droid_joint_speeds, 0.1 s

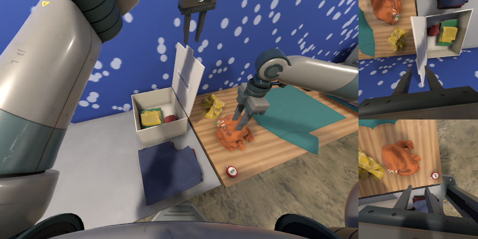R joints 92 55 -82 128 96 -96 -17, 474 -260 278, 0 0 -100, -100 0 0, 44. L joints 115 -3 -89 49 90 -94 73, 768 -56 520, 38 5 -92, -33 94 -8, 44. Torso joints 750. Base. Head 0 49. Camera 134 -2 692, 66 0 -75, 0 -100 0

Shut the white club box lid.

[0.00, 0.00, 0.00, 0.00, 0.00, 0.00, 0.00, 0.65, -0.10, 0.00, -0.02, -0.02, -0.07, 0.08, -0.02, 0.70, 0.000, 0.000, 0.000, 0.00, 0.00, 0.00]
